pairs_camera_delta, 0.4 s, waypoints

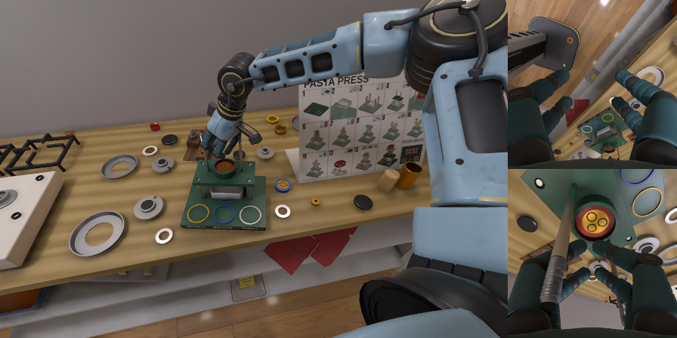R -91 -50 587, -30 55 78, -53 58 -62, 5, tips 19 -13 128, 19 8 126, -19 10 127, -19 -10 127. L -331 151 191, 0 70 72, -74 -48 47, 49, tips 19 33 131, 19 -33 131, -19 -33 131, -19 33 131. Base. Head -29 46. Camera 559, 0 -70 -72

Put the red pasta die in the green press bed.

R: position x=+2 y=-10 z=-7 rotation rx=-0.1 ry=+0.0 rz=+0.0 grip=+18 thumb thumb_x=+0 thumb_y=-7 thumb_z=+3 index index_x=+0 index_y=+13 index_z=+5 middle middle_x=+0 middle_y=+12 middle_z=+4 ring ring_x=+0 ring_y=-11 ring_z=+4 | L: position x=+0 y=+0 z=+0 grip=+1 thumb thumb_x=+0 thumb_y=+0 thumb_z=+0 index index_x=+0 index_y=+0 index_z=+0 middle middle_x=+0 middle_y=+0 middle_z=+0 ring ring_x=+0 ring_y=+0 ring_z=+0 | base forward=+0 left=+0 turn_left=+0.0 | head pan=+0.1 tilt=+0.0
